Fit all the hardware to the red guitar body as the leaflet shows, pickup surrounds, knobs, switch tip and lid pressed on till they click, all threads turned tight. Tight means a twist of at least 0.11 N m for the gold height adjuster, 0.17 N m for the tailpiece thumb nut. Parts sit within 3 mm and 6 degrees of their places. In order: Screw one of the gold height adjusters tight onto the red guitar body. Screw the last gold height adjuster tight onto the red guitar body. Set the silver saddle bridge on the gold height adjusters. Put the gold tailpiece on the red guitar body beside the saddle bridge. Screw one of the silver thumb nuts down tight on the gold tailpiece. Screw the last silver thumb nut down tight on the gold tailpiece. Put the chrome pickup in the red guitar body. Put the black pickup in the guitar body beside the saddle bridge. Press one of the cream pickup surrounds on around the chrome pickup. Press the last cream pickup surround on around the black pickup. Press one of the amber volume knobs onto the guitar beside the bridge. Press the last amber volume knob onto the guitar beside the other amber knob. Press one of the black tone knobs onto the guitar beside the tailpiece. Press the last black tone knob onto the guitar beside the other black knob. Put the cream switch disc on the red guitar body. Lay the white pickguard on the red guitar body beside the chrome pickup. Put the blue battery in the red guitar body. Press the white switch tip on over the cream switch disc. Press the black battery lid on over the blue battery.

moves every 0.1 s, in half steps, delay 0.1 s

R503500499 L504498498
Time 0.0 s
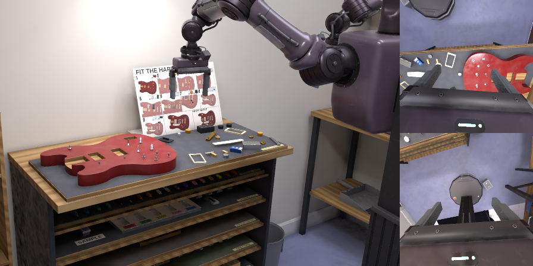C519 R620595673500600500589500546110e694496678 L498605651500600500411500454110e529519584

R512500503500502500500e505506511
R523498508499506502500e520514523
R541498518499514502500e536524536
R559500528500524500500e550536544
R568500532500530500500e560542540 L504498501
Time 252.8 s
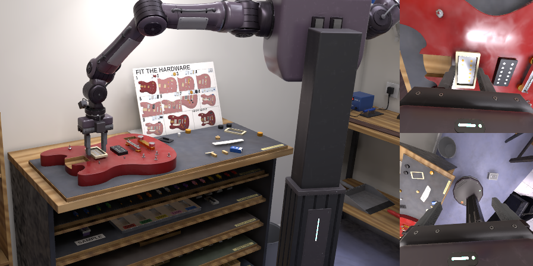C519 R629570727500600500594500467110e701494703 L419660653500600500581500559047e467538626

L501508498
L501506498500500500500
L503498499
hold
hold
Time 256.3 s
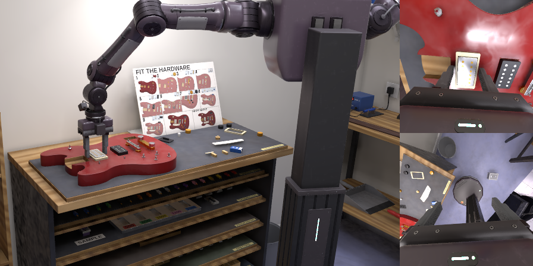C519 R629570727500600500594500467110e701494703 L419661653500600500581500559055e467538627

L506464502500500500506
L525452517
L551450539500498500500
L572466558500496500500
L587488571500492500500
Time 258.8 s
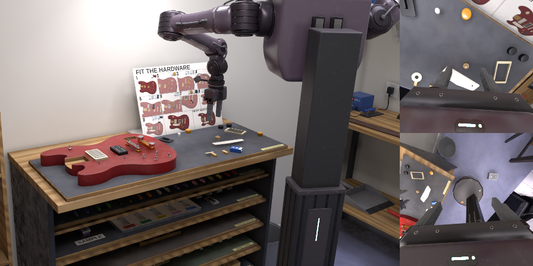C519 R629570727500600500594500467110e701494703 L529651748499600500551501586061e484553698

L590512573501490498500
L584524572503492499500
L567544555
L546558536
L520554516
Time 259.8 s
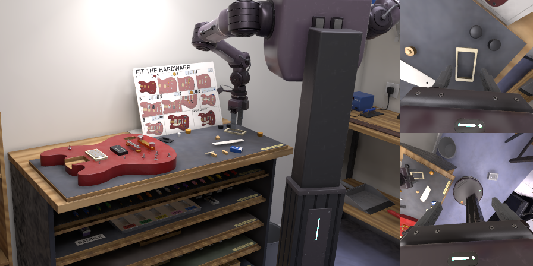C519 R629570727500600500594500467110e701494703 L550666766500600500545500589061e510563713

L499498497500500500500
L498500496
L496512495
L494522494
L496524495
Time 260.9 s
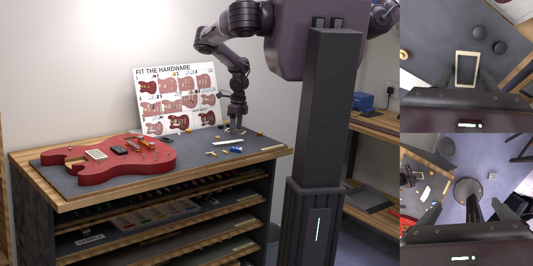C519 R630570727500600500594500467110e701494703 L549672765500600500545500589061e512565713

L499498497500500500460
L499498497500500500460
L499498497500500500490
L499498497500500500490
L499498497500500500490
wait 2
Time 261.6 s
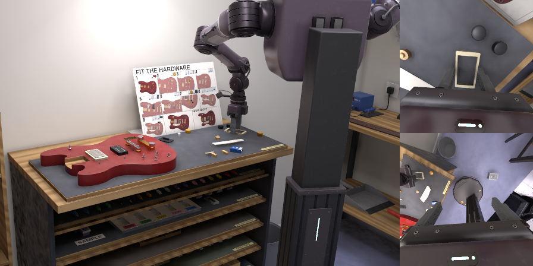C519 R630570727500600500594500467110e701494703 L549672765500600499545501589047e512565713

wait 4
L496498495
hold
hold
hold
L499484497
L499464497503500499500
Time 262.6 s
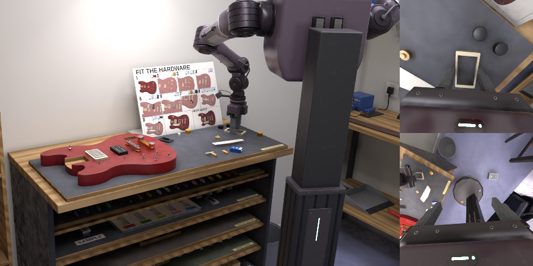C519 R629570727500600500594500467110e701494703 L549672765500600499545501589047e511565713

L496438495
L489420488500502500500e465456498
L468418469498504499500
L443428449498506499500
L423454431498510499500
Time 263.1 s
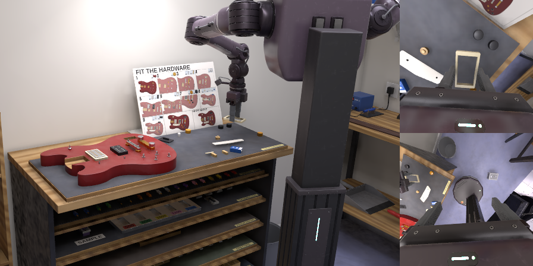C519 R630570727499600500594500467110e701494703 L544653761500600501547499588047e496554708

L415478423498512499500
L410494419500510500500
L411500421500510500500
L412500419497512501500
L414500420499512502500e446476415
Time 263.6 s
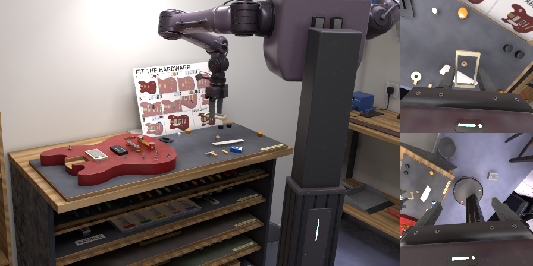C519 R629570727500600500594500467110e701494703 L521649740501600501556499583047e475550686

L414500420500510500500
L416498421500510500500
L414498420500510500500
L414500420500510500500
L415500423500510500500
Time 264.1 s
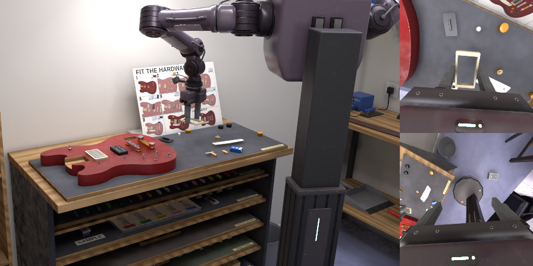C519 R629570727500600500594500467110e701494703 L496649718500600501564499577047e465544658

L415498423500510500500
L415498423499510502500
L414498420499512502500
L416498421500512500500
L415498423500510500500
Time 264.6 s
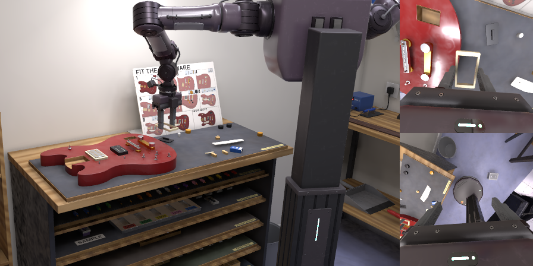C519 R629570727500600500594500467110e701494703 L470649695500600500573499569047e465539632

L416498421500510500500
L417498422500512500500e517490446
L416500421499512502500e514496454
L416502424500510500500
L427512433502506501500
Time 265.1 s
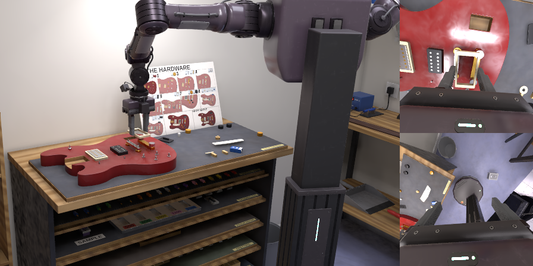C519 R629569727500600500594500467110e701494703 L448649675500600500579500561047e470536618

L442526444499504502500
L465530466
L486528485
L498516496
L502504497502500501500
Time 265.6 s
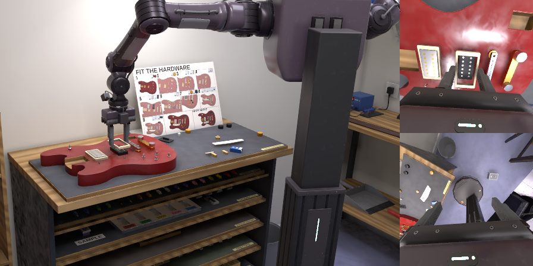C519 R629570727500600500594500467110e701494703 L436656665500600500581500559047e469536621

L504498498
hold
hold
hold
L504498501
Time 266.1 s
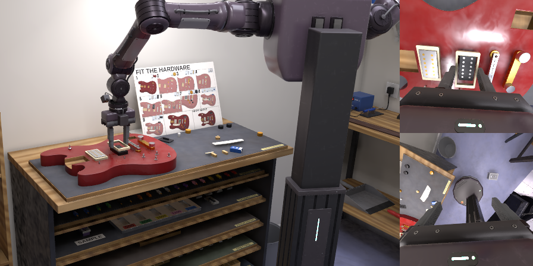C519 R629570727500600500594500467110e701494703 L437657665500600500581500559047e469536621

L506498502
hold
hold
hold
hold
L501500498
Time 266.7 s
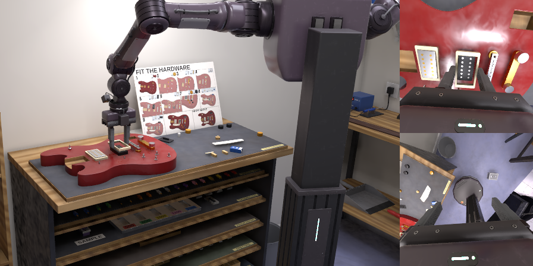C519 R629570727500600500594500467110e701494703 L437657666500600500581500559047e469536621

L501504498499502502500
L502508497
L502508497500500500500
L504508498
L503508499
